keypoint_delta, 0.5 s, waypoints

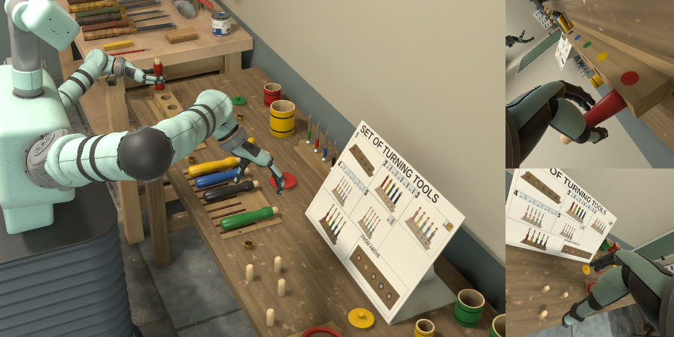R 11 880 1174, 0 100 0, 96 0 -27, 81, tips 13 -10 103, 18 89 104, 3 90 105. L -315 1037 1991, 84 21 51, -52 1 85, 41, tips 12 -13 104, 20 -66 105, 6 -66 105. Base. Camera 1146, 0 58 81, 100 0 0

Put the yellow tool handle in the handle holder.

R500500499500500501500500501t500500500 L480493484495501505500502498t500501500i500499500m500499500 B500500501
